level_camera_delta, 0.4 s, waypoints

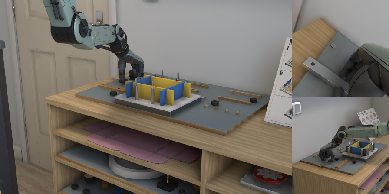R -72 481 1701, 0 100 0, 61 0 79, 9, tips 22 35 129, 24 74 131, 8 53 90, -13 48 80. Base. Camera 495, 0 31 95, 100 0 0

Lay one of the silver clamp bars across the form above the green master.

R500494499500500500491t501512495i502489494m500500494r500500494 B500500500
